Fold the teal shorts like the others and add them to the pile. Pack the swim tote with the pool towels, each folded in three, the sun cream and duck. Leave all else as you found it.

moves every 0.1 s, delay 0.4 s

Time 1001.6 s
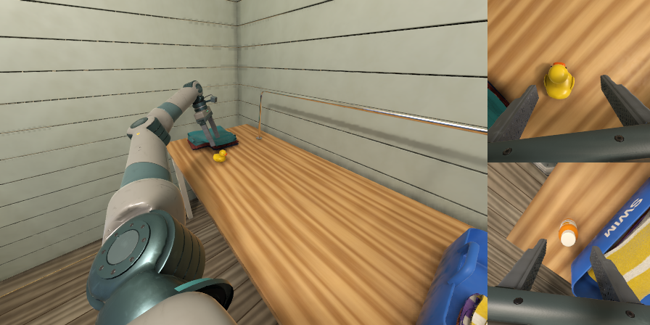C533 R615590201500600500541500591069e630556125 L463598454531595497492500400099e423556376 E555532

hold
hold
R499504499 L499504503500502500503
R499510498 L498509506500504501500
R499519498 L498518512501506502500
R499525499 L498524514501508503500
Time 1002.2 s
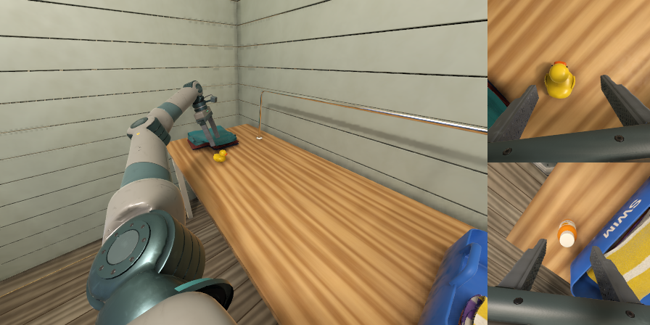C533 R615590201500600500541500591069e630556125 L463597454531595497492500400099e423556376 E555532

R498529499 L498529514501509503500
R498530499 L499530512501510503500
R499531498 L501531508501508503503
R499532498 L504531505
R500533498 L505531502501502501500
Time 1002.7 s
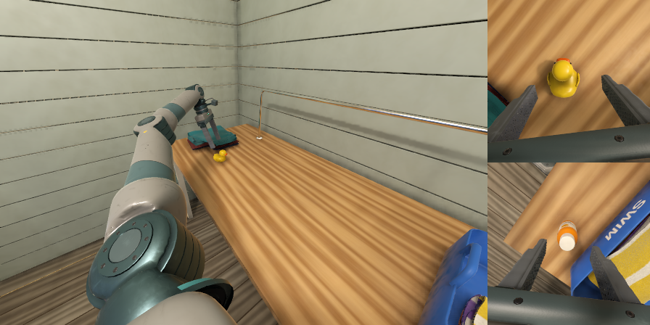C533 R615597201500600500541500591069e629559123 L462604458529596495484500401102e431555380 E555532

R499533499 L507531500
R500532499 L507529498
R500529499 L508527496
R500524499 L507522495
R500518499 L506516495
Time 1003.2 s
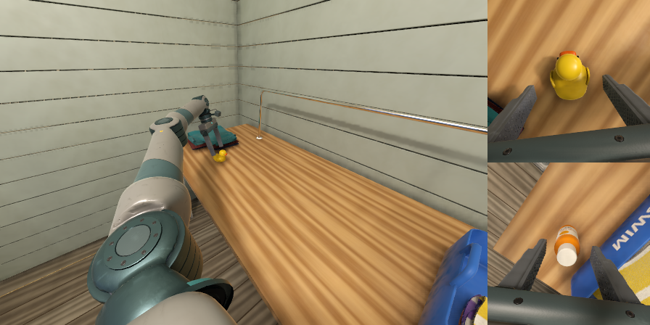C533 R615610201500600500541500591069e626564119 L463618462525596493475500403105e437559382 E555532

R500511499 L503509496
L501503497
hold
hold
hold
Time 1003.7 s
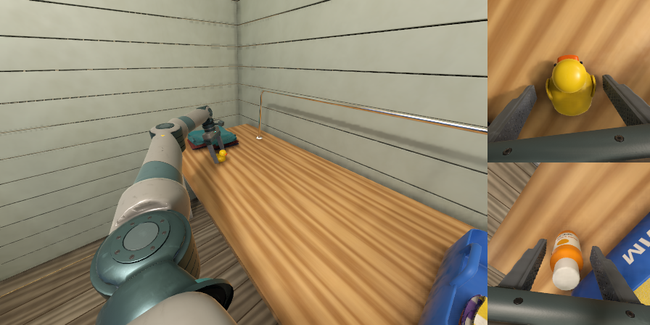C533 R615621201500600500541500591069e625568118 L467629461525596493475500403105e434563381 E555532

R500499499500500500497 L500498499500500500497
hold
R500500499500500500497 L500498499500500500497
R499500499500500500497
R499500499500500500497 L500498498500500500497
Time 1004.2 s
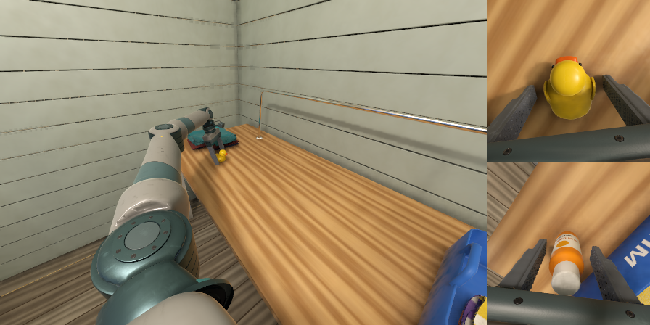C533 R615622201500600500541500591068e625568118 L467630460526596493475500403101e434563381 E555532

R499499499500500500497
R500499499500500500497 L500498498500500500497
R500500498500500500497
R500500498500500500497 L500499499500500500497
R500500498501500500497
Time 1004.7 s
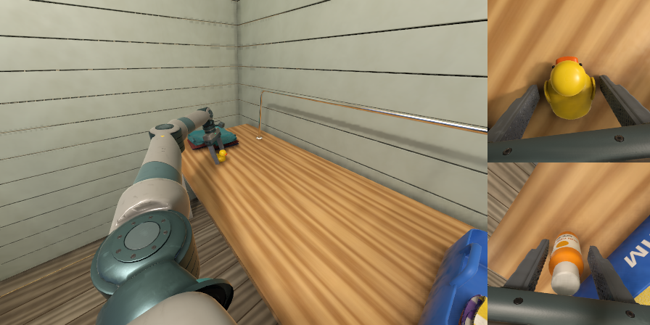C533 R615622201500600500541500591060e625568118 L467630460525596493475500403095e434563381 E555532

R500500499501500500497 L500499499501500500497
R500500499500500500497
R499499499500500500497 L499498499500500500497
R499499499500500500497
R500499499500500500497 L500498499500500500497
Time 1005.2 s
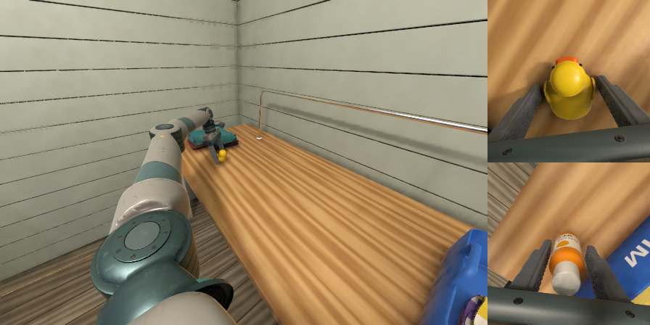C533 R615622201500600500541500591053e625568117 L467630460525596493475500403086e434563381 E555532

R500500499500500500497
R500500499500500500497 L499498498501500500497
R500500499500500500497
R500500499500500500497 L500499499500500500497
R500500499500500500497
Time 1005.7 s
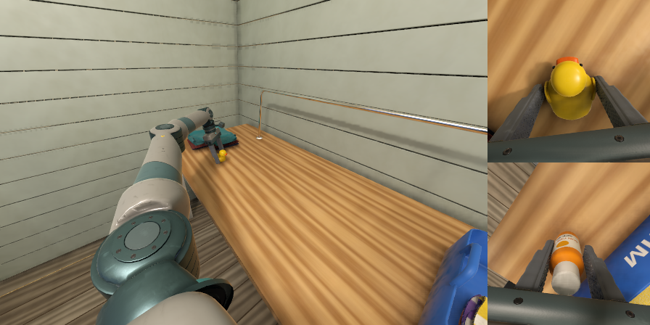C533 R615622201500600500541500591045e625568118 L467630460525597493475500403080e434563381 E555532

L500498499500500500497
hold
L500498498500500500497
hold
R500500499500500500497 L500499499500500500497
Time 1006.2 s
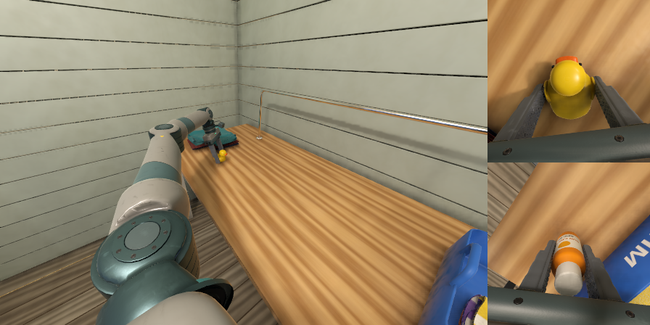C533 R615622201500600500541500591041e625568118 L467630460525597494475500403071e434563381 E555532

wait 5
E493501
E473503
E442507
E407511
E377514
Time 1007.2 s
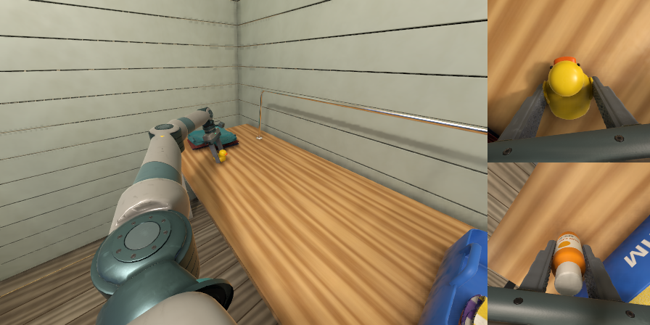C533 R615622201500600500541500591041e625568118 L467630460525596494475500403067e434563381 E555532

E356517
E346518
E348517
E362516
E387513
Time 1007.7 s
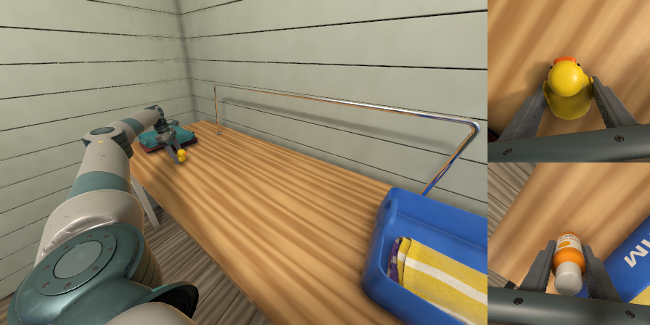C535 R617621247500600500503500600041e658567174 L381629430526596504514500401067e381562344 E533535

R501500499 E421509
hold
hold
hold
hold
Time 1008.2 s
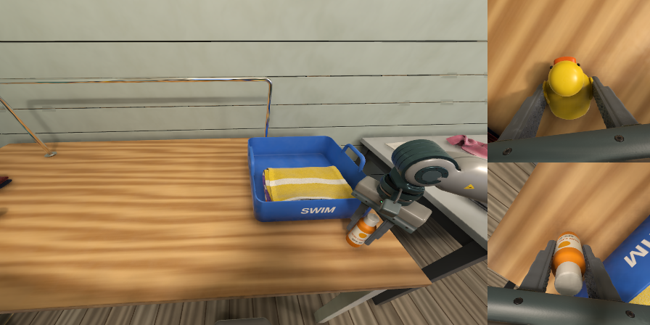C540 R576620319500600500436500577041e656565292 L278627300517596520576500435067e335560236 E491539

hold
hold
hold
R501493499 L502489500
R501486499 L503478501
R501475499e499489504 L507463503
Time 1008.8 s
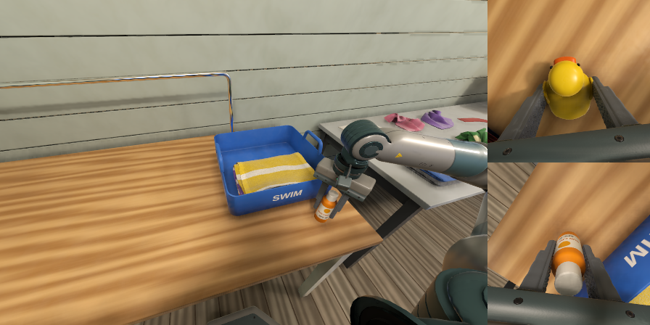C541 R566619327500600500428500570041e648565308 L272627276515596522583500444067e335560218 E485540

R501467499 L510454505500501501500
R501462500500501501500 L515453507
R501461500 L519456510
R501460501500499501500 L525461515
R501459501500497500500 L531463519e500490496
R501458504500496500500 L537466524500500499500
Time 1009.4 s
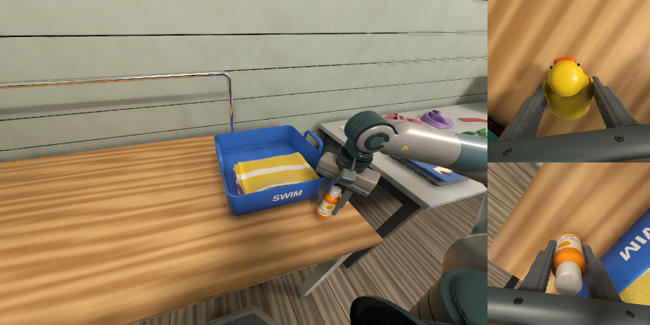C541 R567611326500600500428500570041e647561309 L274615277514597521582500443067e335556216 E485540

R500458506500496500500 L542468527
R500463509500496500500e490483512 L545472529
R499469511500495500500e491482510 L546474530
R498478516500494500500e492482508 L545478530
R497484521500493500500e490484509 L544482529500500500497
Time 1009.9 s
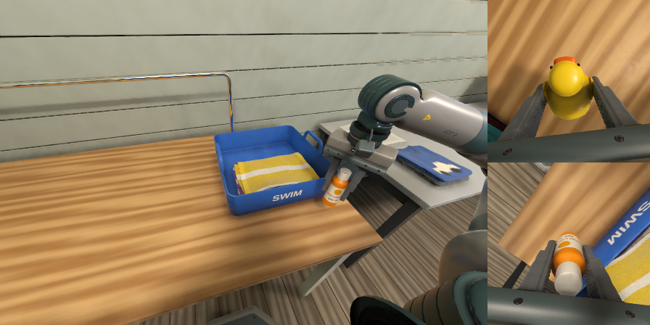C541 R566594327500600500427500568041e644556313 L285599285514597521582501443067e336553213 E485540

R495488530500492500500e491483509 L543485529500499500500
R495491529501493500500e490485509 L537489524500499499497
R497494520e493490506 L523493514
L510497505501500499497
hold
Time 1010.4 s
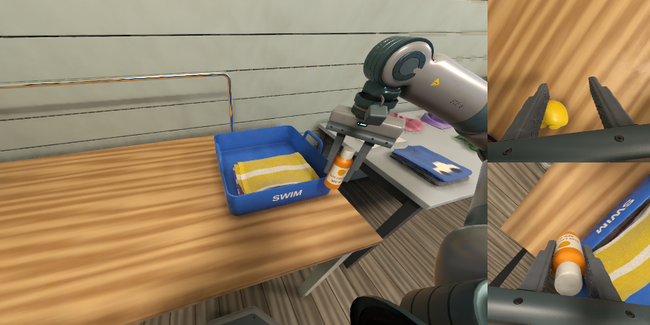C541 R565583334500600499421500562041e641549317 L304590298514597521582501443062e336551215 E485540

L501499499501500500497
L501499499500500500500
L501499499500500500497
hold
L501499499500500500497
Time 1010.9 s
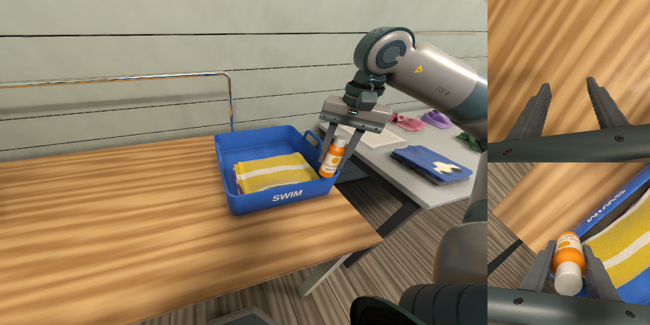C541 R564581341500600500418500557041e639546318 L312588303514597522583500444053e336551216 E485540

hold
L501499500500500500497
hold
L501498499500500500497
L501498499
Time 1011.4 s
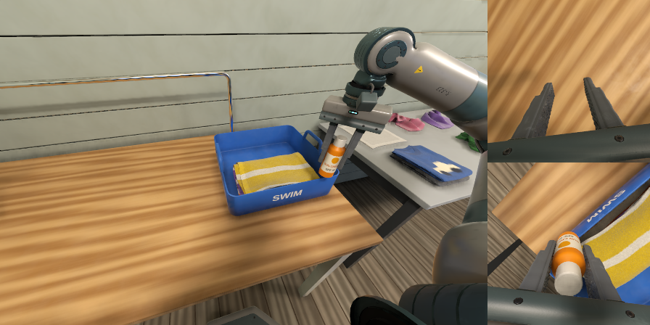C541 R564581341500600500418500558041e639546318 L312588303514597521583500444047e336551216 E485540

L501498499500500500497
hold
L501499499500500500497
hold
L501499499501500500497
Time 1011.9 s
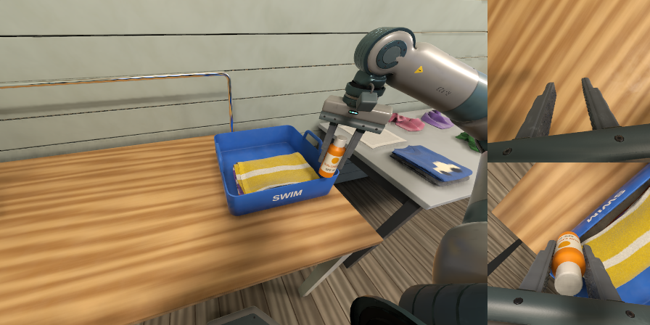C541 R564581341500600500418500558041e639546318 L312588303514597521583500444038e336551216 E485540

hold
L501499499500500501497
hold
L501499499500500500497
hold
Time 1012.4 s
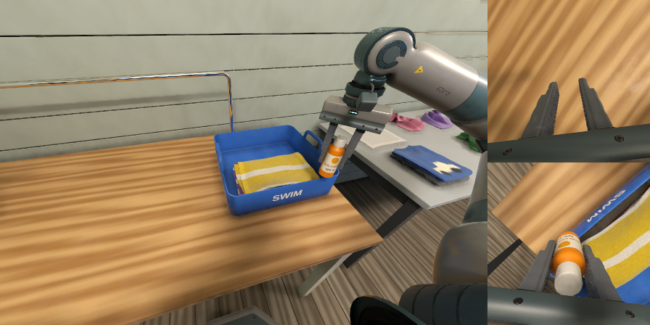C541 R564581341500600500418500558041e639546318 L312588303514597522583500444032e336551215 E485540

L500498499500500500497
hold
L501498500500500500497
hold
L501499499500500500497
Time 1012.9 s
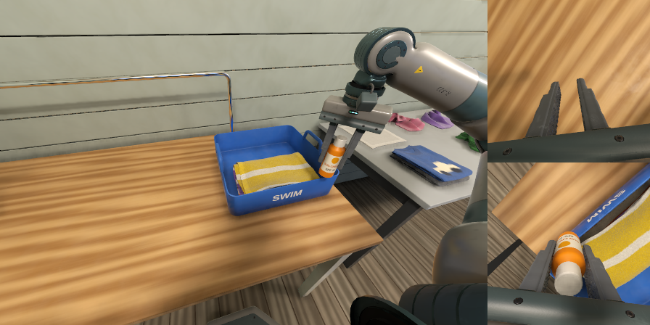C541 R564581341500600500418500558041e639546318 L312588303514597522583500444023e336551215 E485540

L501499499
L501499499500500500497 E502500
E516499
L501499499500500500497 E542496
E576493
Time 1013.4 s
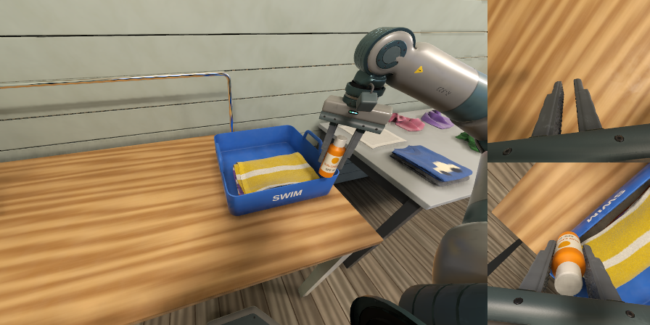C541 R564581341500600500418500558041e639546318 L312588303514597521583500444017e336551216 E485540

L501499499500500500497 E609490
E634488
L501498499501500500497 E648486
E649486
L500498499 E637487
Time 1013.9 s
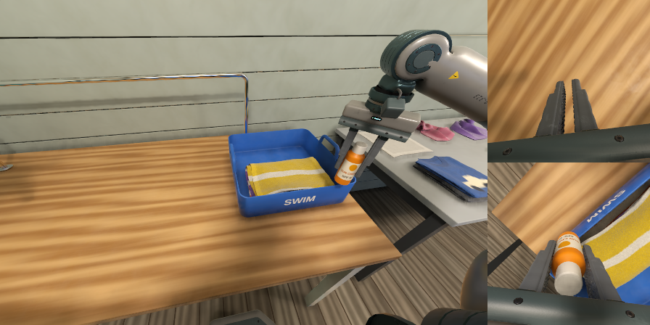C540 R583581327500600500430500572041e653546291 L329588337518597518571500430007e336551247 E496539

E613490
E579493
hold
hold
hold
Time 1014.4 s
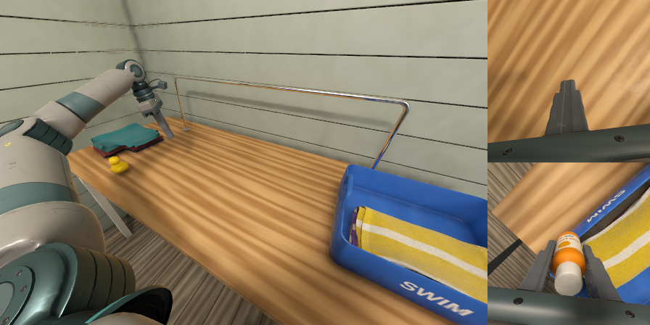C536 R628583246500600501497500600041e655548173 L446589425526597502506501400000e390553353 E538535

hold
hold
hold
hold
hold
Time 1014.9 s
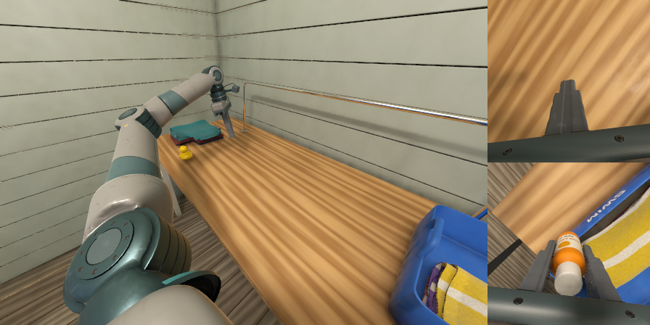C535 R629583219500600500518500598041e640548141 L488590432526597497485501401000e419553373 E550534

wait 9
R506498504500498500500 L494499500500501501508
R514498510500496500500e504496511 L487499502500503502517
R525498519500494500500e505489516 L478499505501505503500
R533498525500492500500e506486520 L472500507501507503512
R538497529500491500500e507484524 L467500507501507503500
R541498529500490499500e508488528 L466500507501508504511
R541499530500489499500e508488530 L465500507501508504500
R542500529500489499500e507487530 L466500507501508504512
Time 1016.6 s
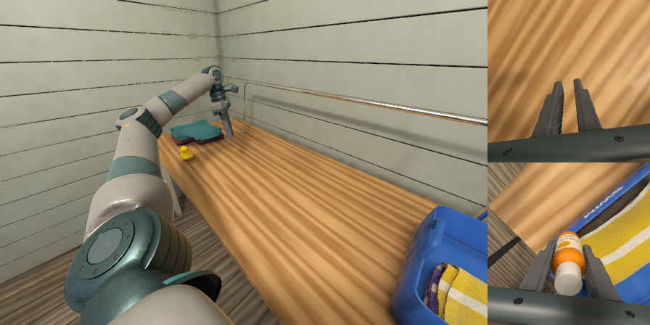C535 R634583224500600500513500599041e642546146 L483590433524597496481501402029e418553373 E550534

R542500530500489499500e506486530 L466501507501508504500
R542501530501488499500 L466501506502508504511
R542501530501488499500 L466501506502508504500
R542503529501488499500 L466501506502508504509
R542504529500489499500 L466501506501508504500
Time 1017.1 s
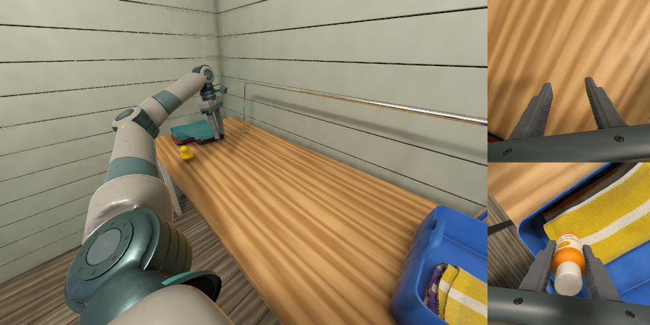C535 R651583237499600499498501600041e645540157 L469590437518598495469500405052e415553372 E550534

R541505529500488499500 L466502505501508504507
R540506528500488499500 L467503505502508504500
R540508528501488499500 L466504505502508504506
R541514528501489499500 L467504505502509504500
R542520528501489499500 L466505504502509504506
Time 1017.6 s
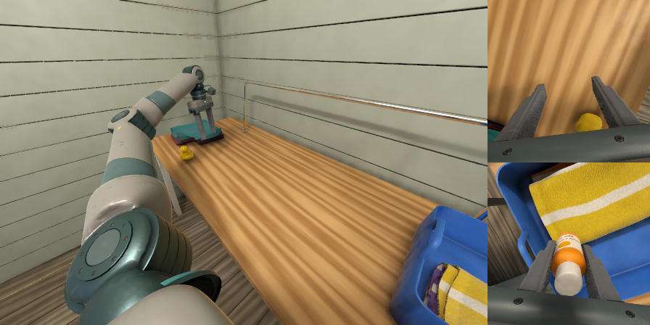C535 R669584250499600499481500598041e648539173 L454592440512599495458500409079e413554370 E550534

R537527524500489499500 L467507504503509503500
R530532519500490499500 L467508504503508503506
R519537512500493498500 L467509504503508503500
R511540506e502516510 L467509503502509503505
R506543502501498499500 L469509503502508503500
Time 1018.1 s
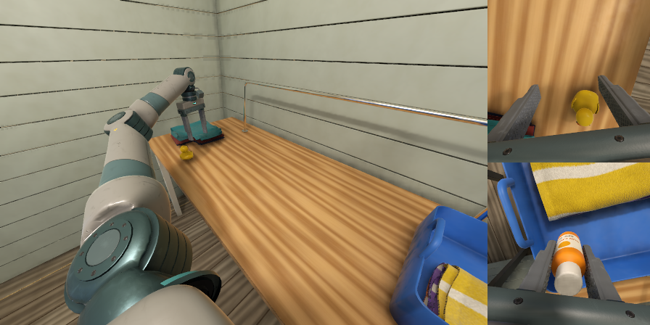C535 R687590262499600500464500593041e649542190 L440594443506600496447500415091e410555368 E550534

R503542500 L472508503502508503500
R501537499 L477506502502506503500
R500529499 L483504501501505502500
R500517499 L490502500
L495500499501501501503
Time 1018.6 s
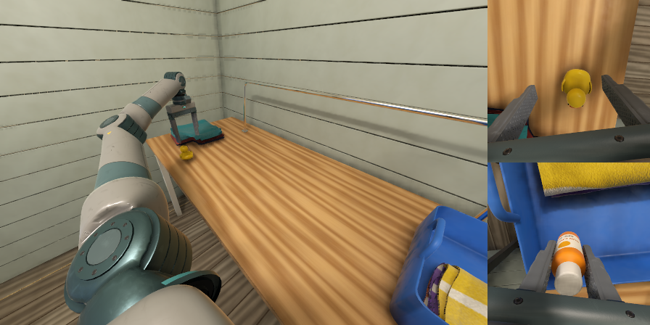C535 R694606267500600500457500590041e650549195 L426598445502600499436500423102e406557366 E550534

L499499499
hold
hold
hold
hold
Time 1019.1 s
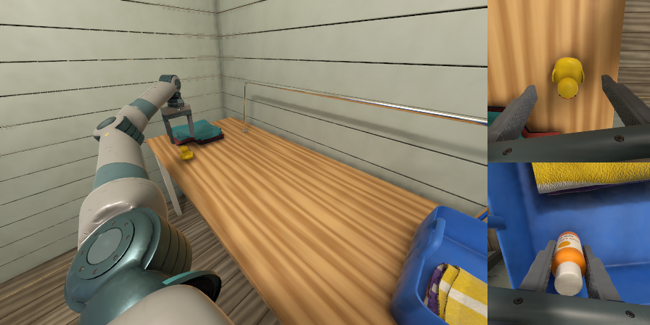C535 R694616267500600500457500590041e650553194 L420600445499600500432500426105e405557365 E550534

R499500498
R499501498
R499503499
R500504499
R500505499
R500505499
R500504499
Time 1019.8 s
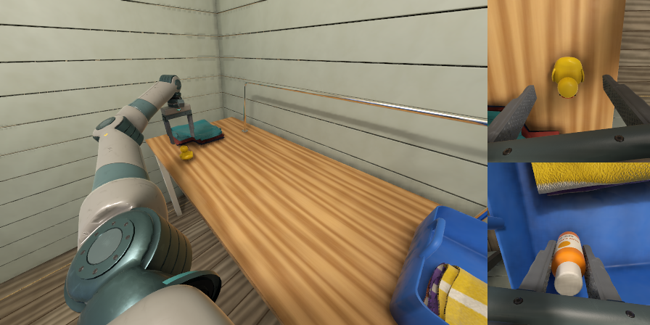C535 R694617267500600500457500590041e650554194 L421600446499600500432500426105e405557365 E550534

R500503499
R500502498
R499502498
R499502498
R499502499
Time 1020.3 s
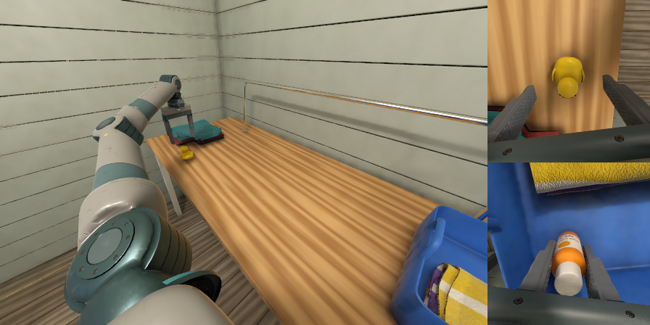C535 R694619267500600500457500590041e650555194 L421600446499600500432500426105e405557365 E550534

R500502499
R500499499
hold
hold
hold
hold
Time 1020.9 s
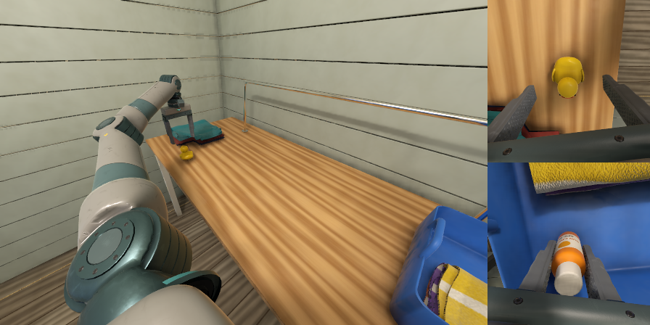C535 R694620267500600500457500590041e650555194 L421600446499600500432500426105e405557365 E550534

hold
R499499499500500500512
L500500499
R500500499500500500515 L499503499500501500500
R500500498 L499507500500502500500
L499509501500503500500
L499510501500504500500
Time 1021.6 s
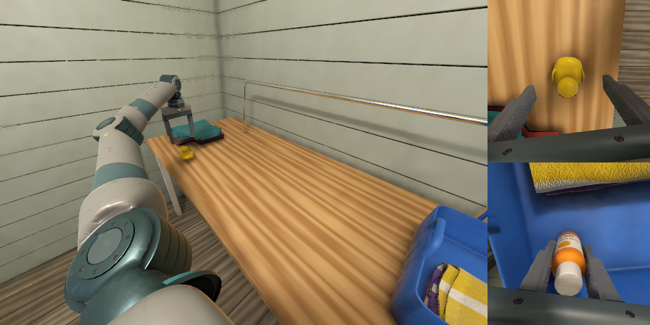C535 R694620267500600500457500590053e650555194 L421600446499600500432500426105e405557365 E550534

R500498499 L499511501500504500500
R500493499 L499511501500504499500
R500486499500500500503 L499511501500504499500
R499475499 L499511500
R499466499 L499511500501503500500
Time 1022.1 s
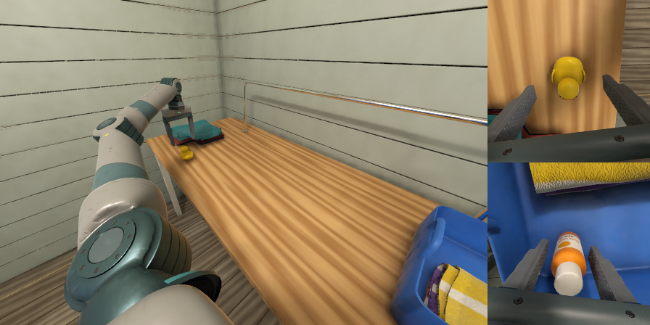C535 R694620267500600500457500590064e650555194 L420604446499600500430499429105e405558365 E550534

R499457499 L499512499500504500500
R500453499 L499511500500504500500
R500450499 L499511499500503500500
R499451498 L500511499500502500500
R496453493500503500500 L500511499
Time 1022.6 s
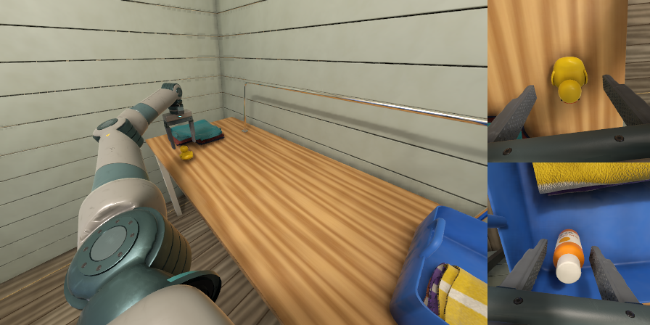C535 R694612267500600500457500590067e650550194 L420610447500600500426500432105e404559365 E550534

R492455487500505500503 L500511499
R486459477500508500500 L500511498
R480464468500509500500e498482468 L500511498
R474469458500510500500e496480453 L500511498
R470475451500510500504e494482445 L500511499
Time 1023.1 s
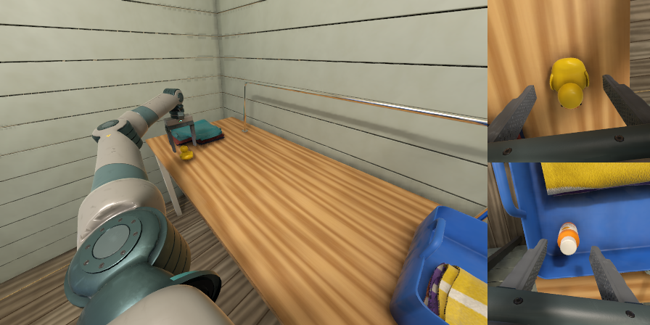C535 R693591266500600500458500591067e648540195 L420615447500600500424500435105e404559364 E550534

R467481447500511501500e491483441 L499512499
R466486445500511501503e489488441 L500511499
R466490446500511501500e488494443 L500511499
R467493448500511501500 L500511499
R471495453500510501500 L500511499
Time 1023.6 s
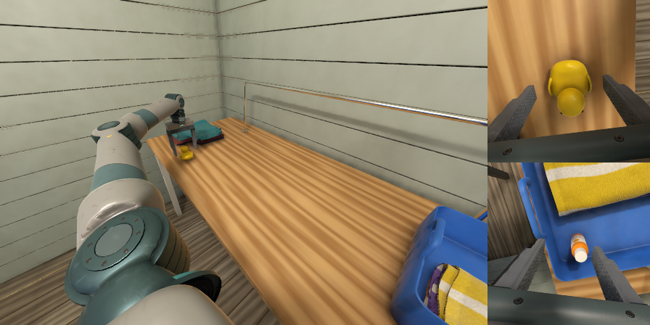C535 R684577251501600500471500596074e646533175 L420621447500600500424500435105e403560364 E550534

R475496458500509502503 L500510499
R481498467500508501500 L501507499
R486499475500507501500 L500505499
R491500485 L500502499
hold
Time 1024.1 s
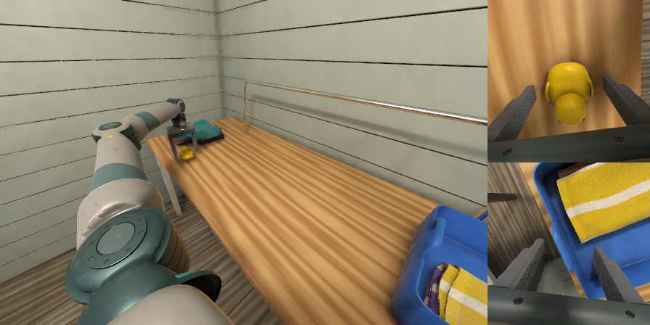C535 R670573230501600500486500599080e641532152 L420626448500600500424500435105e403561364 E550534

hold
hold
L500500499501500500494
L500501499
L500502498500500500494
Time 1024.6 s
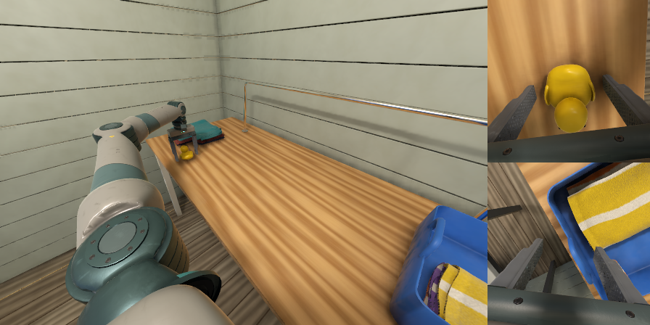C535 R666573222500600500494500600080e640534146 L420628448500600500424500435105e403561364 E550534

R500499499 L500502499
L500501499500500500494
hold
hold
L500498499500500499494
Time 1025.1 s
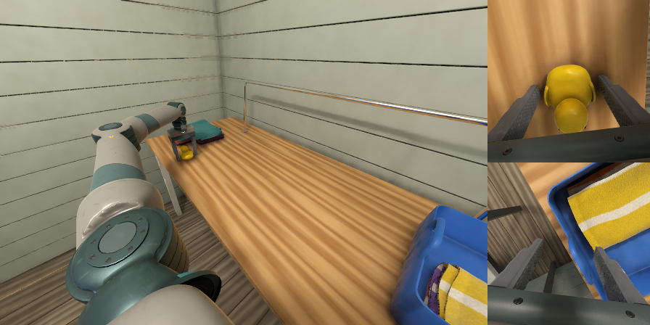C535 R666573222500600500494500600080e640534146 L420629448500600500424500435093e403561364 E550534

hold
L500498499500500500494
hold
L500498498500500500494
hold
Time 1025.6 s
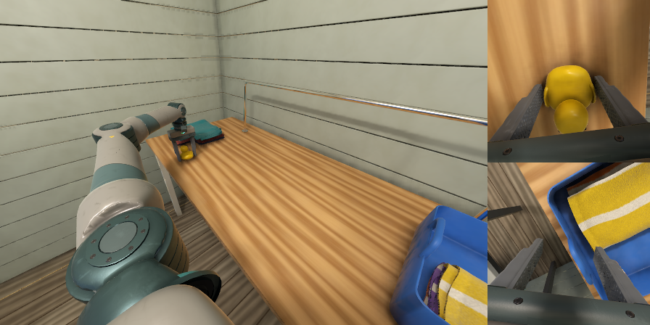C535 R666573222500600500494500600080e640534146 L420630448500600500424500435081e403561364 E550534

L500498499500500500494
hold
hold
hold
L500499498501500500494
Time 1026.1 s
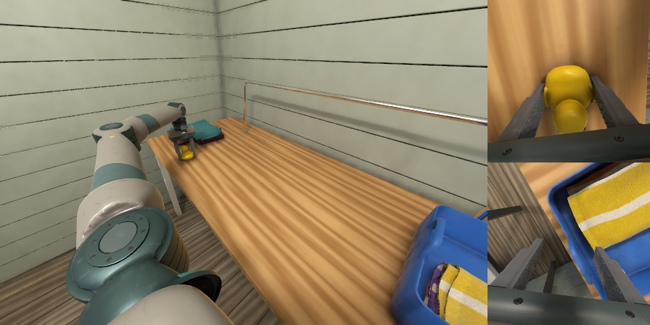C535 R666573222500600500494500600080e640534146 L420630448500600500424500435067e403561364 E550534

hold
hold
hold
hold
hold
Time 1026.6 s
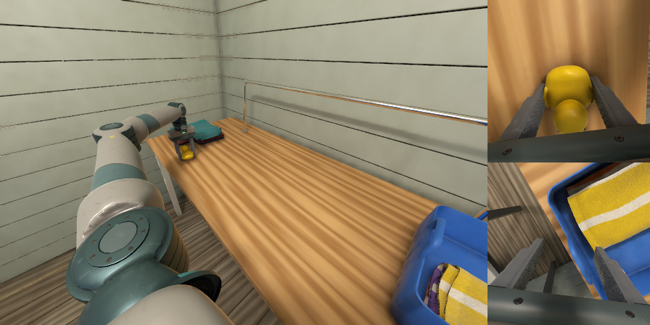C535 R666573222500600500494500600080e640534146 L420630448500600500424500436067e403561364 E550534

L500496499
L500492499
L500487499
L500484499
L499483499
L499484499
L500488499
hold
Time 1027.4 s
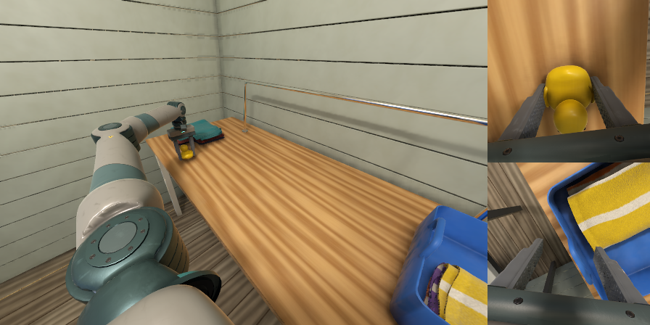C535 R666573222500600500494500600080e640534146 L420627448500600500424500435067e403561364 E550534

hold
hold
L507497495
L515496490500499500500
L526493483500498500500
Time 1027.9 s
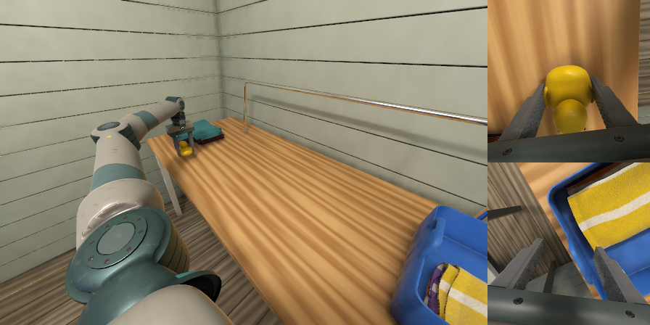C535 R666573222500600500494500600080e640534146 L420623448500600500424500435067e403561364 E550534

L534492479
L539491476499497499500
L541492475499497499500
L541492475499497499500
L541492475499497500500
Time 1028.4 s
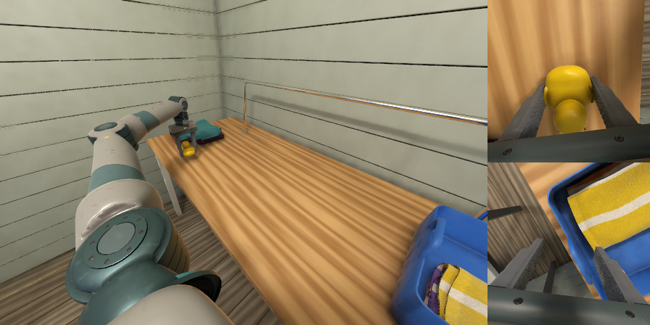C535 R666573222500600500494500600080e640534146 L427621443499600501425500434067e401561362 E550534

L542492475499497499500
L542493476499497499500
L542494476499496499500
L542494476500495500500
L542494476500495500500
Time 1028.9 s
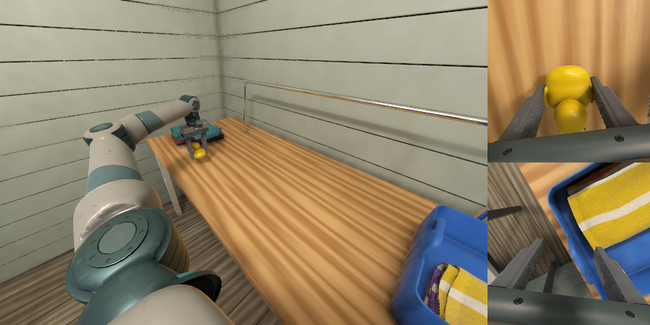C535 R666573222500600500494500600080e640534147 L445618433500600500428500431067e400560362 E550534

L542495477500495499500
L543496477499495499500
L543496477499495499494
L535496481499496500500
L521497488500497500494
